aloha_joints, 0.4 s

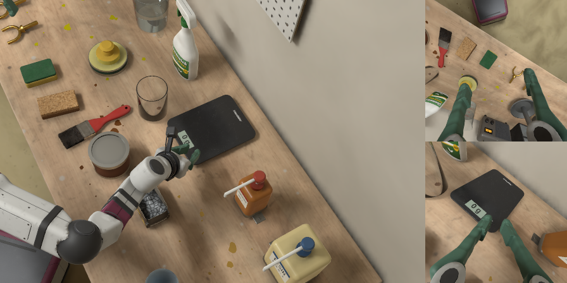R joints -36 82 98 21 -16 -116, 379 -620 86, 72 -28 -64, -29 -95 9, 18. L joints 110 1 9 -156 111 -154, 522 -50 307, 0 0 -100, 0 100 0, 100. Torso joints 780. Camera -232 -762 1293, 48 7 -87, 26 -96 7
[1.919, 0.013, 0.156, -2.726, 1.944, -2.690, 1.00, -0.621, 1.438, 1.702, 0.362, -0.282, -2.018, 0.18, 0.780]

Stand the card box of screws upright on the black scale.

[1.888, 0.011, 0.232, -2.729, 1.984, -2.670, 1.00, -0.937, 1.693, 1.596, 0.330, 0.148, -1.987, 0.66, 0.780]
